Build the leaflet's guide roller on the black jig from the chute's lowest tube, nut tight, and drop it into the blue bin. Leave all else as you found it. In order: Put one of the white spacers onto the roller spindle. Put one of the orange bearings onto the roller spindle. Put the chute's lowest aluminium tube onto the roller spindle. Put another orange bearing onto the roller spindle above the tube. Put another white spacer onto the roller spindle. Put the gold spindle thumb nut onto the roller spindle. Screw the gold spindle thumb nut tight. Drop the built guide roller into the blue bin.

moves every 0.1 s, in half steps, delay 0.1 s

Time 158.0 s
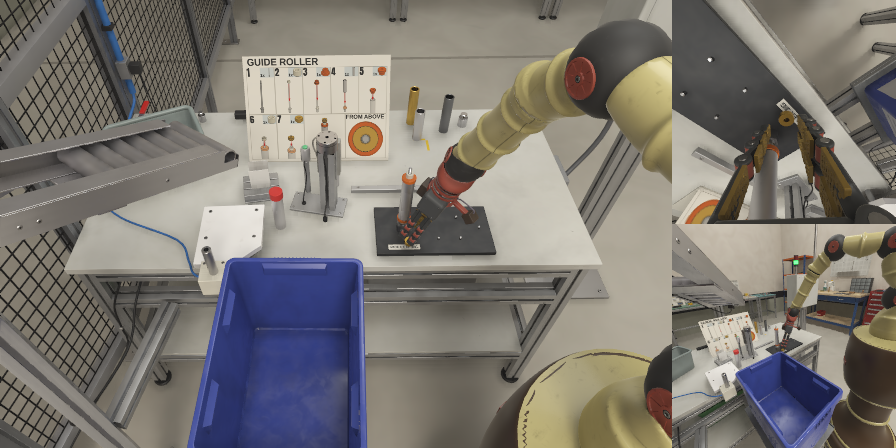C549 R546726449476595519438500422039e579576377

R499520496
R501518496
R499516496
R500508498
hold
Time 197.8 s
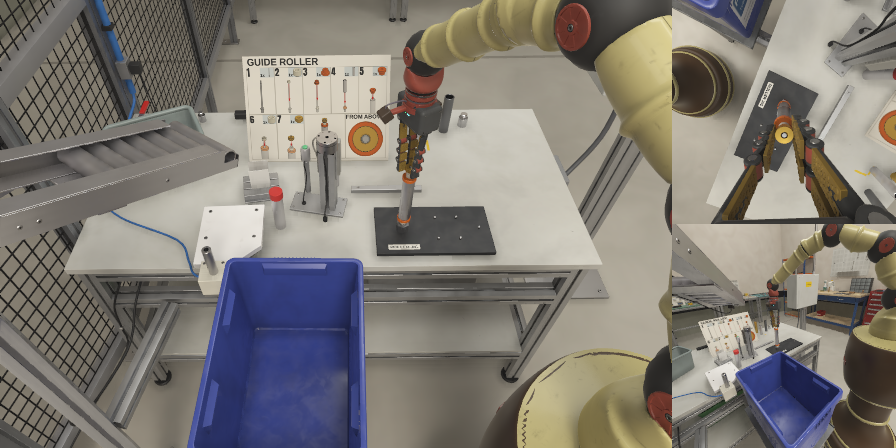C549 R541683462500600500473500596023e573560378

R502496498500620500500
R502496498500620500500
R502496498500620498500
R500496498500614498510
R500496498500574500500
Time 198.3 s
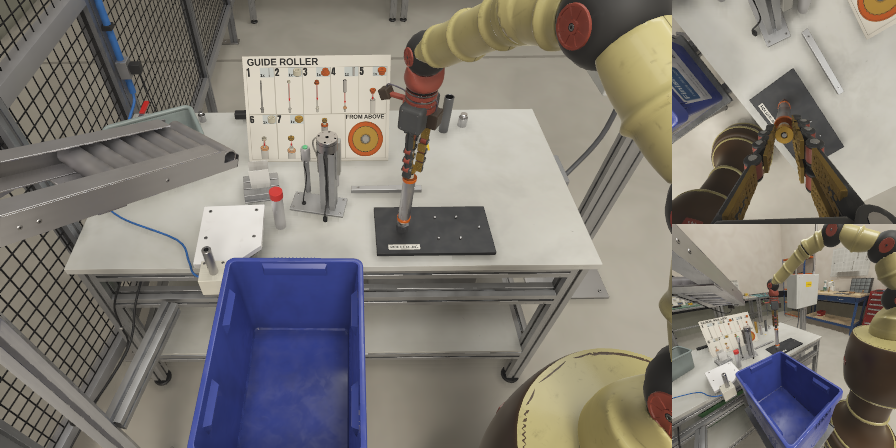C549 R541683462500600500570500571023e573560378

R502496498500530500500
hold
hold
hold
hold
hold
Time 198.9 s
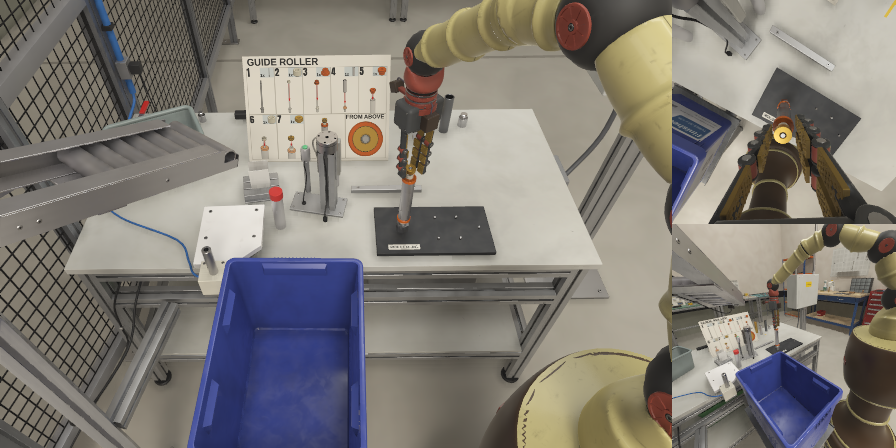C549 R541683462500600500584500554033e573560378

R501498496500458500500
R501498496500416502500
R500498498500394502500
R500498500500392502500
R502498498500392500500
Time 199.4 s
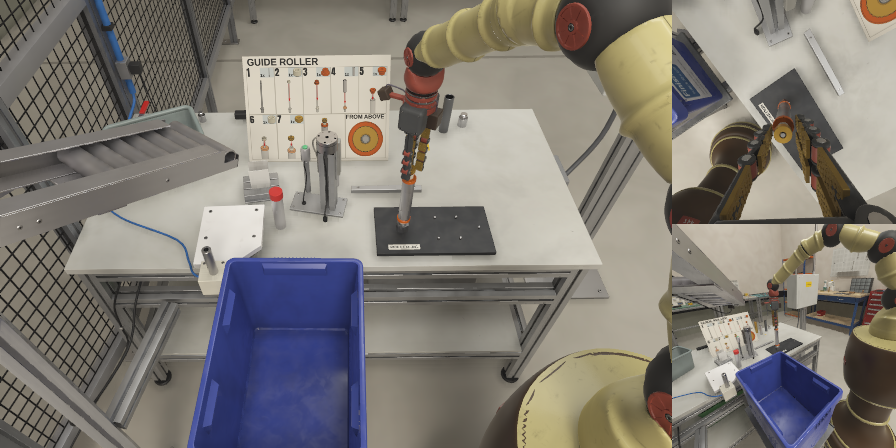C549 R541684462500600500535500594033e573560378

R502498498502392502500
R502498498502392502500
R502498498500390502500
R502498498500390500500
R500498498500392500500
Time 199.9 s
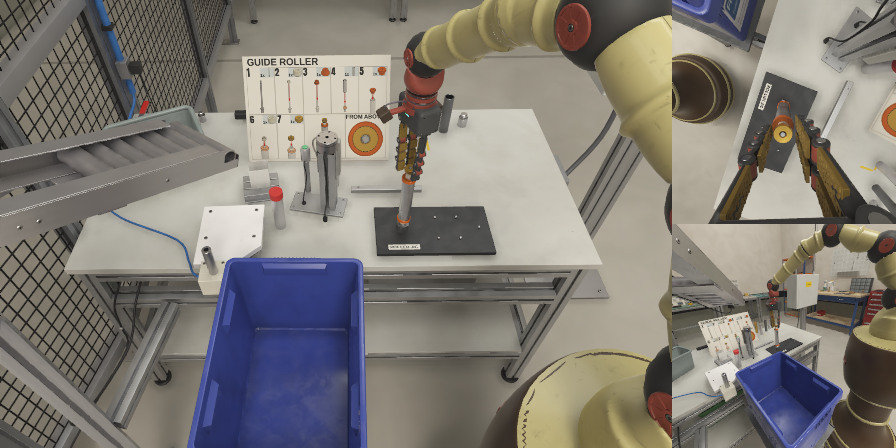C549 R542684462500600500444500583033e573560378

R500498498500392502500
R502498498500392502500
R502498498502392502500
R502498498502392502500
R500498498500392500500
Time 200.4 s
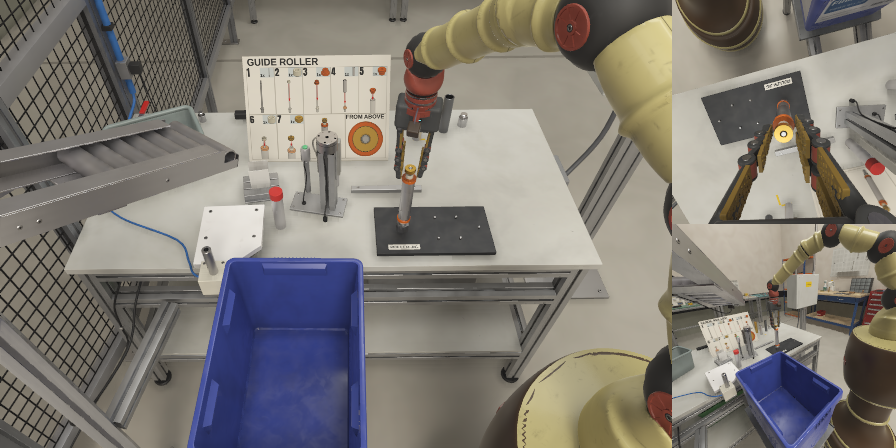C549 R541684462499600500400499503033e573560378

R502498498500392500467
R500498498500390500500
R502498498502392502500
R502498498502392502500
R502498498500406502500
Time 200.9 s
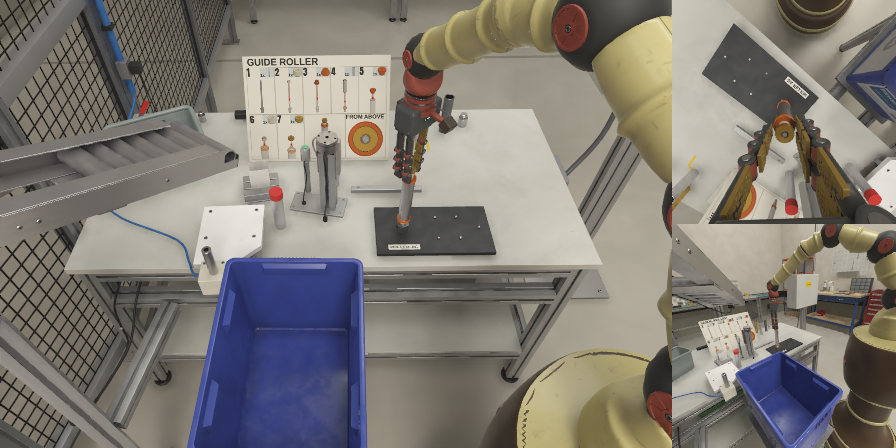C549 R541685462500600500440500420032e573560378

R500498498500474500500
R500498498500552500500
R502498498500598498500
R502498498500608498500
R502498498500608500500
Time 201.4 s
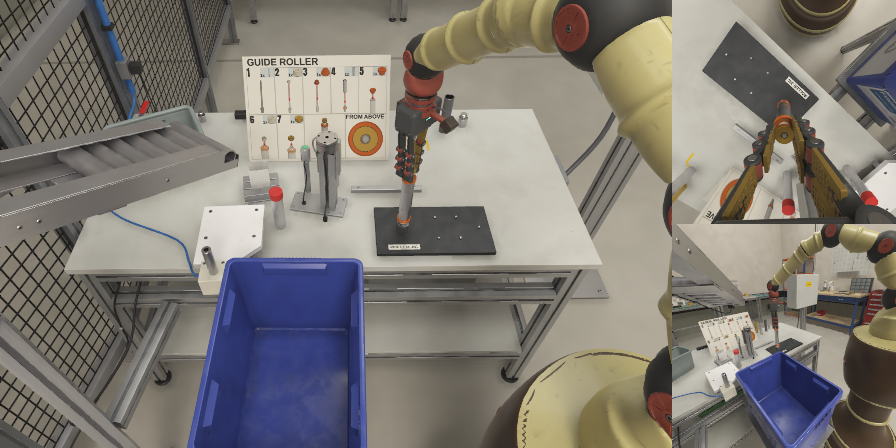C549 R541685462500600500416500445023e572560378

R502498498500608500500
R502498498500608500500
R500496498500608498500
R500496498498608500500
R500496498498606500500
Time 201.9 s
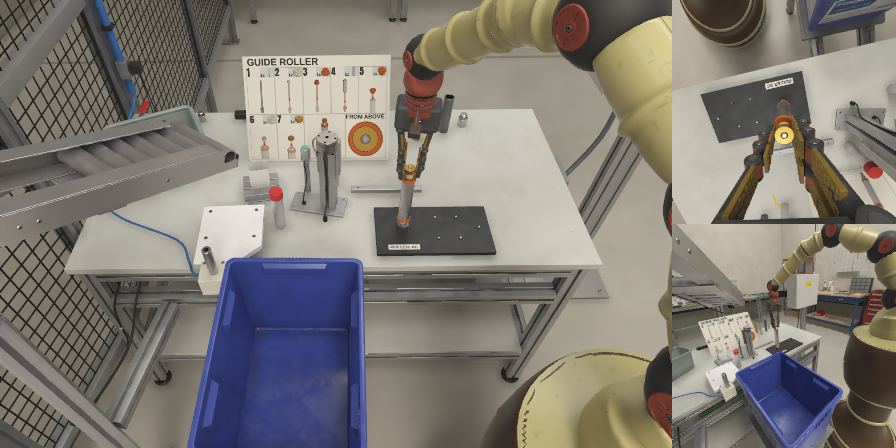C549 R541685462500600500407500536023e572560378

R502496498500606500500
R502496498500608500500
R502496498500608500500
R500496498500608498500
R500496498498608498500
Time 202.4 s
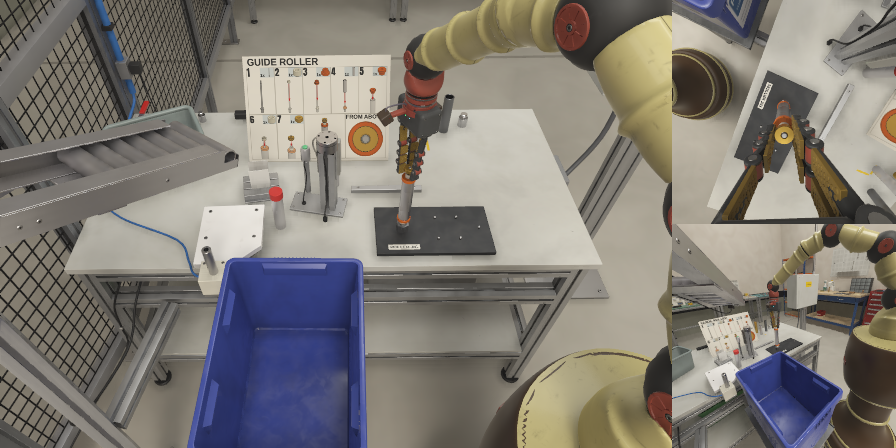C549 R541685462500600501473499596023e573560378

R500496498498608500500
R502496498500608500500
R502496498500606500500
R502496498500598498500
R502496500498586500500
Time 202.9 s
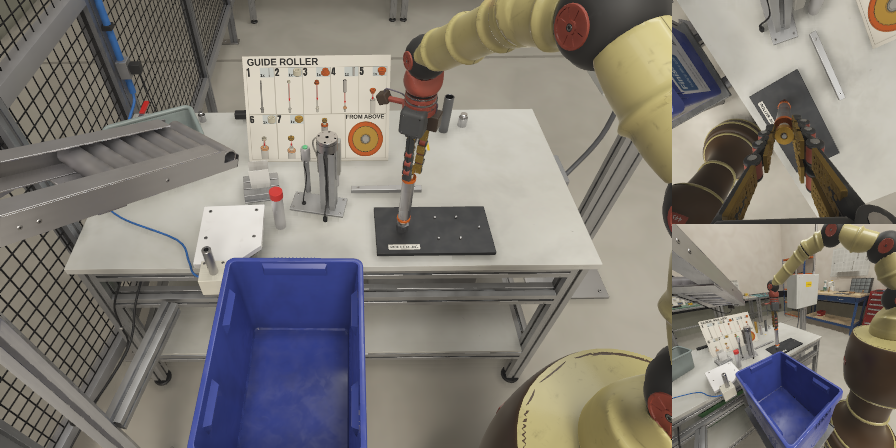C549 R541685462500600500559500581023e572560378

R502496500500568500500
R502496500500550500500
R502496498500530500500
hold
hold
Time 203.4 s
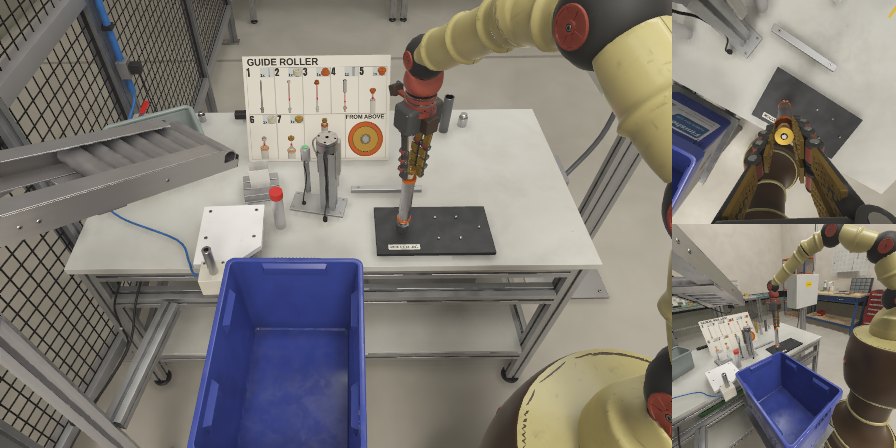C549 R541685462500600500584500554023e573560378

hold
R502496500500498500500
R502492500500494500500
R502474500
R500450500
R498416498502498500500
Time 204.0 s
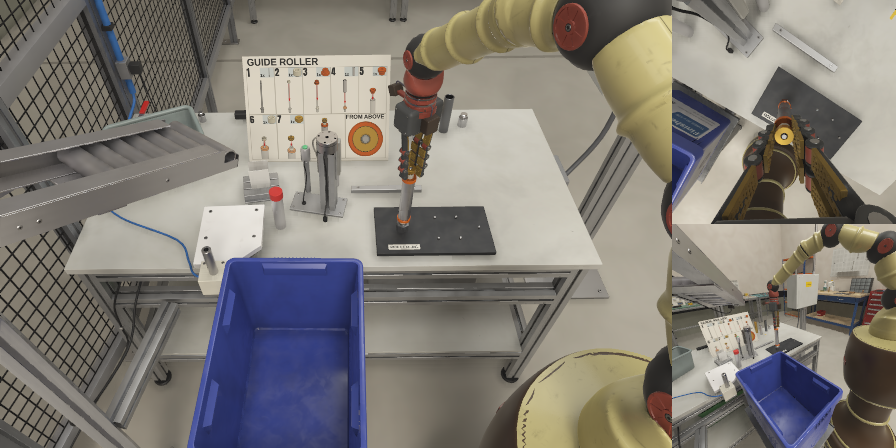C549 R541685461500600500582500557023e573559377

R494394489502494502500
R482400467501482508500
R468416443500468512500
R452428425500454514500
R445430414501448516500
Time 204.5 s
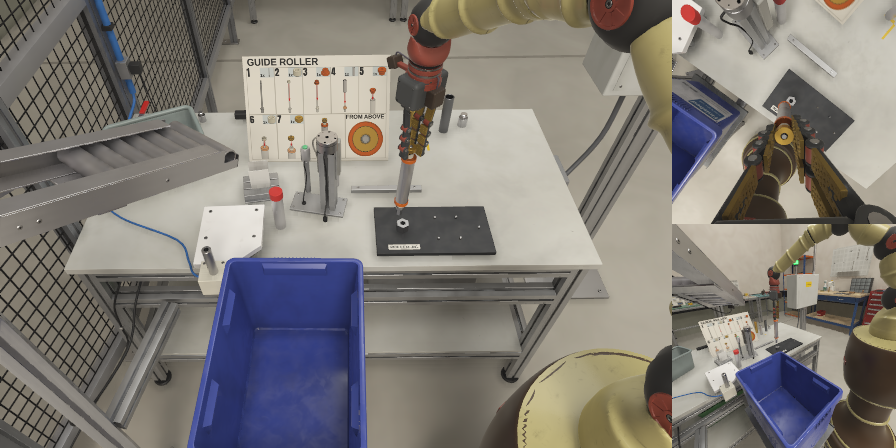C549 R537663454494600502572503569023e576546364

R443434406501444518500
R445434406501444520500
R445436406499442520500
R443440404499442518500
R440452401499442520500
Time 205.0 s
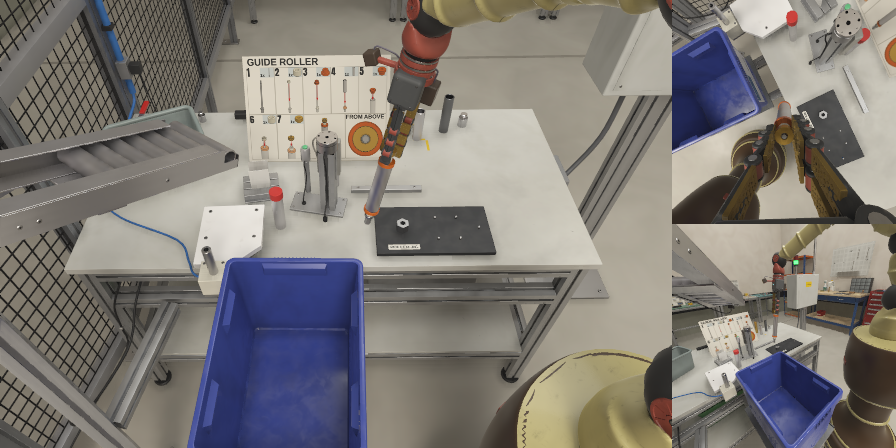C549 R522647431480598497531509595023e579536347

R438466399501442520500
R437484395499440520500
R437498393499440520500
R439510393499442520500
R441518395501444520500
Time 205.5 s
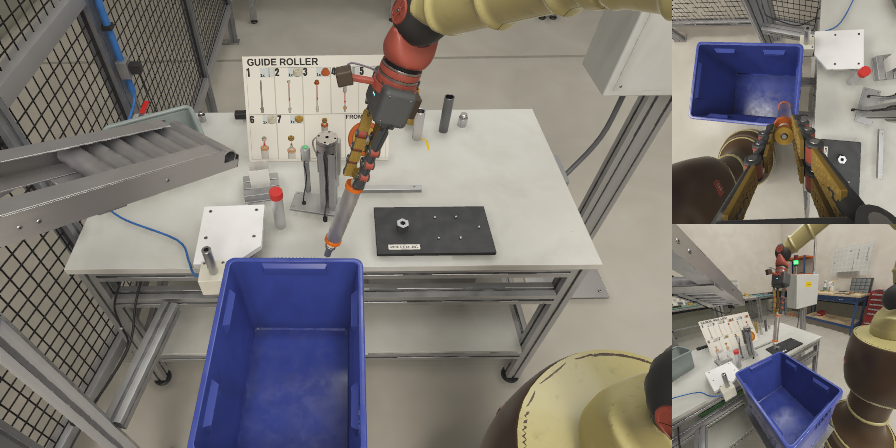C549 R506643406469594486479508597023e579533336

R441530396501446520500
R444544402501450518500
R451562415499458516500
R457576430498466513500
R468590447500476510500
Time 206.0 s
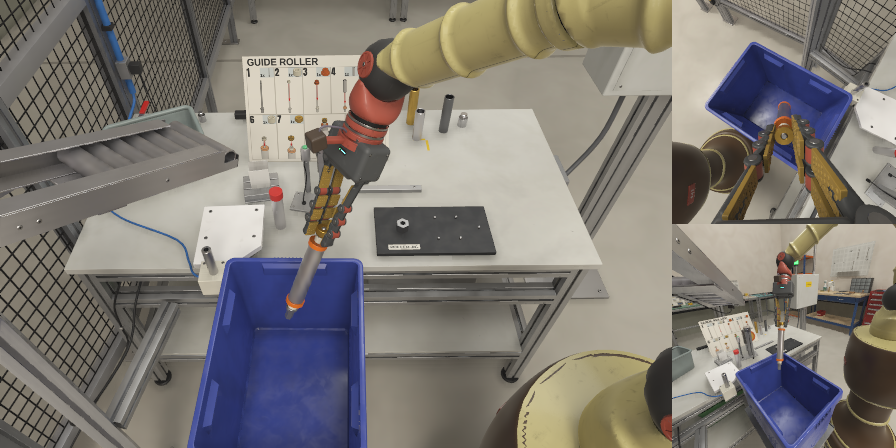C549 R491654382465590473440501580023e572536336

R477598461499486506500
R485606474499494504500
R489610482
R491610485
R491610485
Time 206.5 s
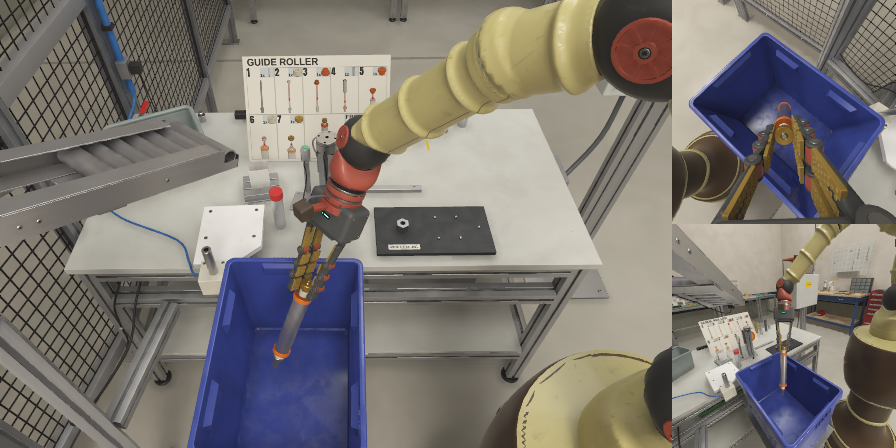C549 R484680375465588469432499574023e560548344

R492610487
R492610487
R492608487
R494600487
R496580489
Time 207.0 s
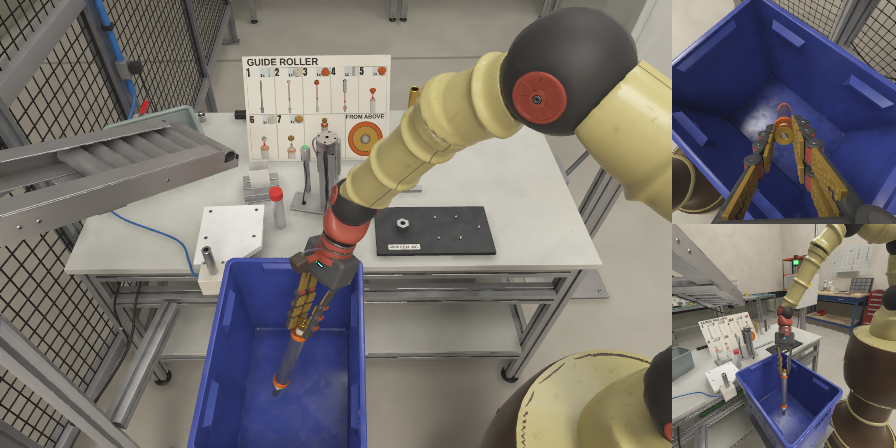C549 R481708372465588469432499574023e548564352

R499556492502500500532
R501528496
R502510498
hold
hold
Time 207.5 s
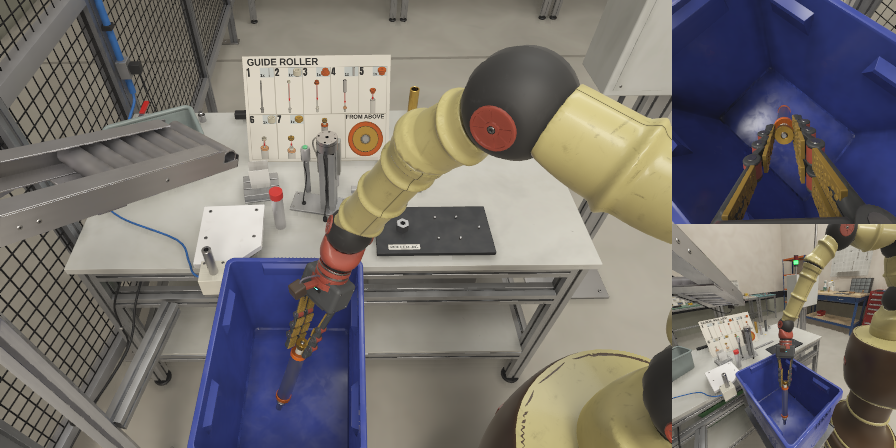C549 R480719371465589470432498574030e545569354

hold
hold
hold
hold
hold
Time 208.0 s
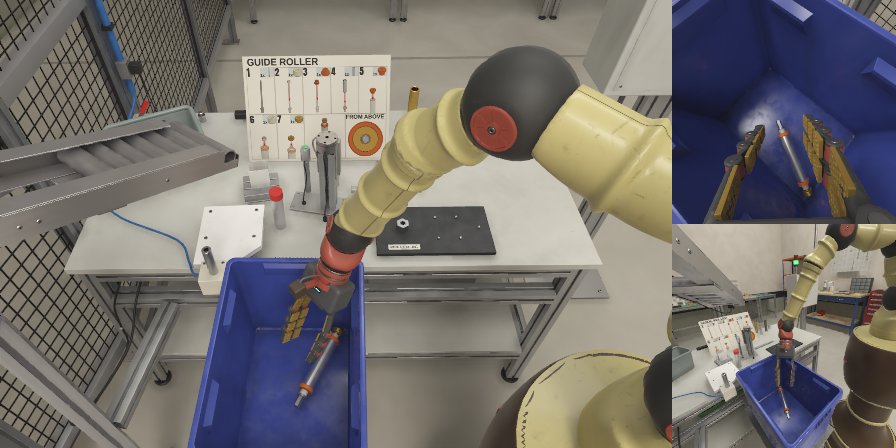C549 R480719371465589470432498574055e545570354

hold
R504496499
hold
R504496501
hold
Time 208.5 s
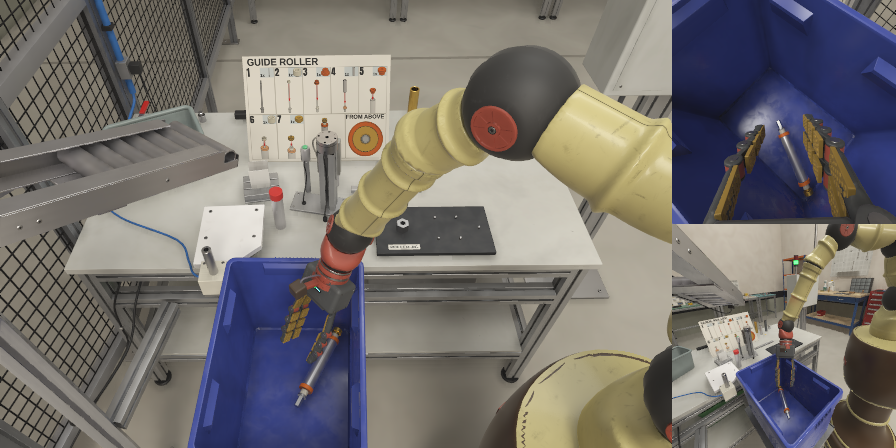C549 R480719371465589470432498574055e545569354

hold
hold
R507482503
R511462506
R519436513
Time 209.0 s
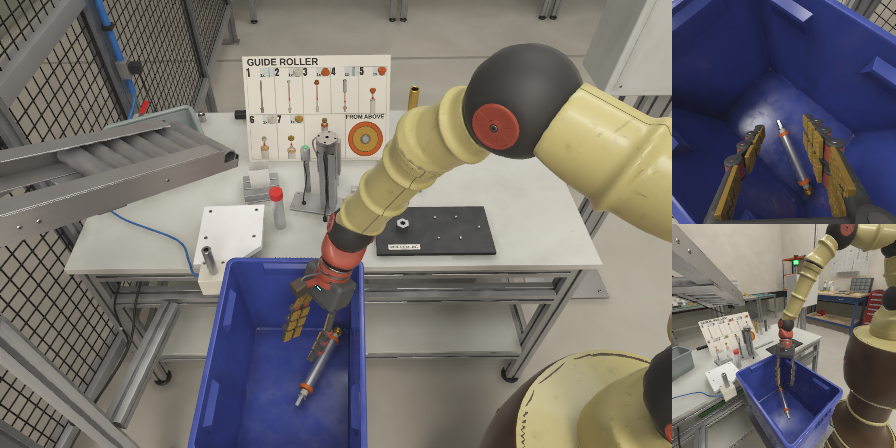C549 R481716372465589470433498574055e547567354

R525420518
R528408523498500500500
R526402524
R526406522
R524414520
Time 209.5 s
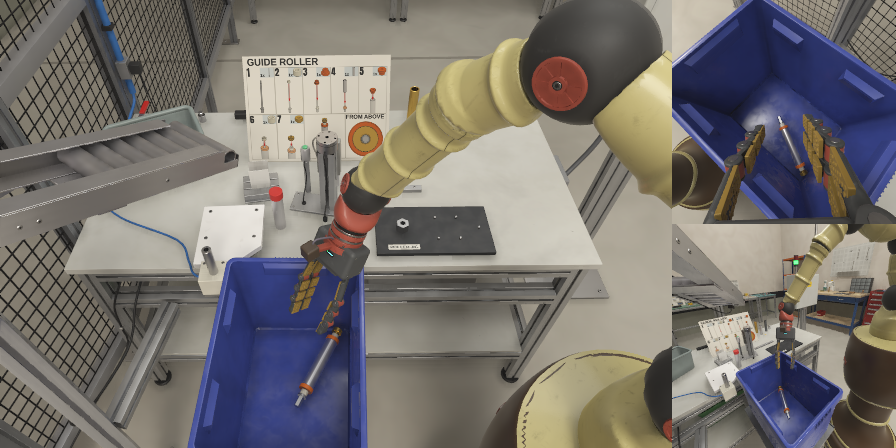C549 R487694377464588470433498574055e558553349

R519434515
R514454512
R509476505
Re512516490
hold
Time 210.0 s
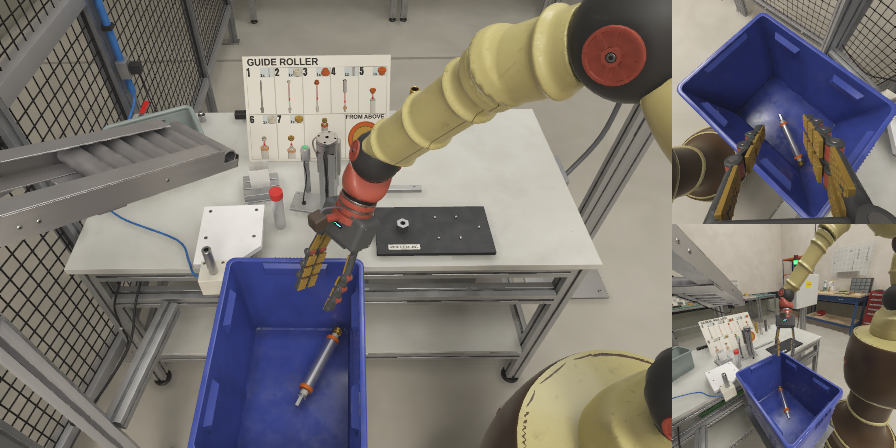C549 R490685379465588469433499574055e562548347

hold
R502496500500500502500
hold
hold
hold
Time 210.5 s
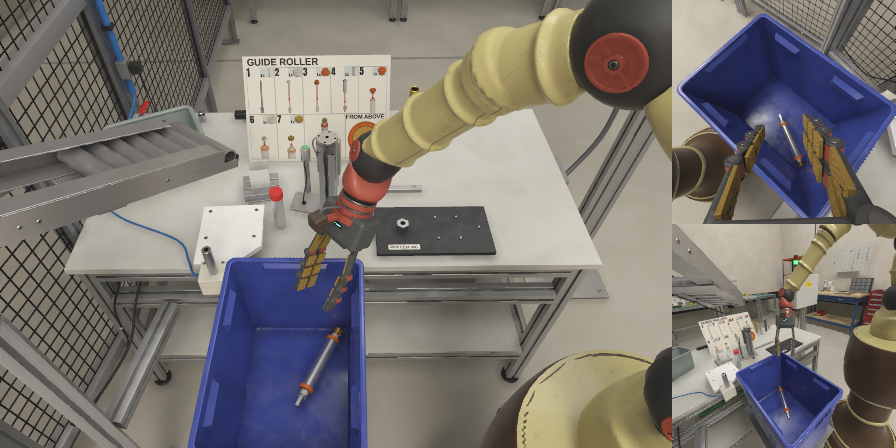C549 R490685379464588469433498574055e563549346

hold
hold
hold
hold
hold
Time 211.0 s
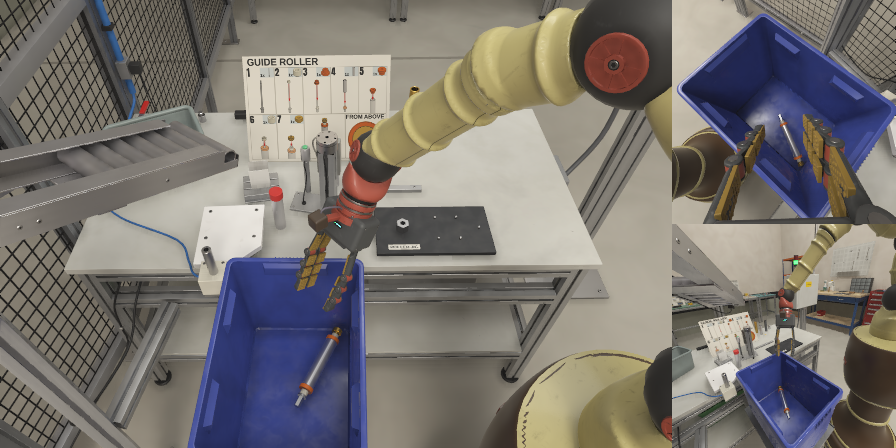C549 R490685379464588469433498574055e563549346

hold
hold
hold
hold
hold
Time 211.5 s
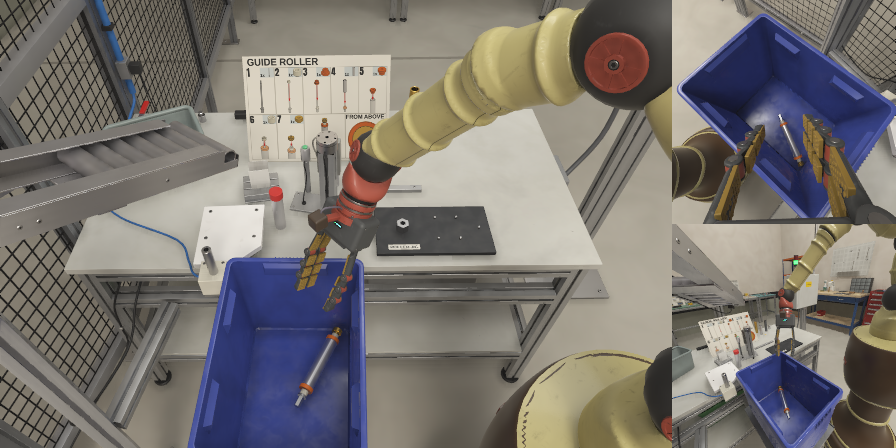C549 R490685379464588469433498574055e563549346

done
